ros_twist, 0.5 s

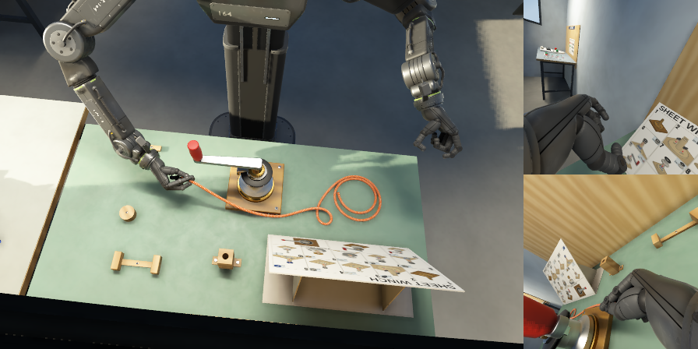R 452 -134 886, -13 99 -11, 95 9 -29, 0, tips 12 40 103, 19 36 103, 5 40 104, -8 36 47, -18 35 43. L 414 469 1081, 79 -21 -57, -26 -97 0, 26, tips 13 -13 90, 14 -66 91, 6 -37 62, -9 -34 55, -19 -34 49. Camera 840 64 1819, -41 0 -91, -9 100 4

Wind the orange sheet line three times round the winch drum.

right_twist: {linear: {x: -0.221, y: 0.063, z: 0.020}, angular: {x: 0.03, y: 0.39, z: 0.32}}
right_gripper: {position: 0.000}
right_thumb: {thumb_x: 0.000, thumb_y: 0.000, thumb_z: 0.000}
right_index: {index_x: 0.000, index_y: 0.000, index_z: 0.000}
right_middle: {middle_x: 0.000, middle_y: 0.000, middle_z: 0.000}
right_ring: {ring_x: 0.000, ring_y: 0.000, ring_z: 0.000}
right_little: {little_x: 0.000, little_y: 0.000, little_z: 0.000}
left_twist: {linear: {x: 0.000, y: 0.000, z: 0.000}, angular: {x: 0.00, y: 0.00, z: 0.00}}
left_gripper: {position: 0.026}
left_thumb: {thumb_x: 0.000, thumb_y: 0.000, thumb_z: 0.000}
left_index: {index_x: 0.000, index_y: 0.000, index_z: 0.000}
left_middle: {middle_x: 0.000, middle_y: 0.000, middle_z: 0.000}
left_ring: {ring_x: 0.000, ring_y: 0.000, ring_z: 0.000}
left_little: {little_x: 0.000, little_y: 0.000, little_z: 0.000}
